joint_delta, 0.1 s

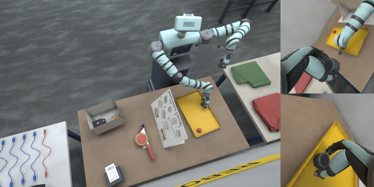R joints 86 -3 -85 49 72 -84 102, 538 125 32, -9 -12 -99, 100 1 -9, 60, tips 13 3 104, 18 76 105, 3 76 105. L joints 95 105 -56 138 132 -92 73, 351 258 353, -17 4 -98, -95 25 18, 34, tips 12 -15 104, 18 -63 105, 3 -61 105. Torso joints 236. Base. Camera 946 -579 1480, -42 10 -90, 27 96 -2

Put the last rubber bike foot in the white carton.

R489489494481486518493501t500500500i500500500m500500500 L500500500500500500500485t502480495i499514497m500506498 B500500500
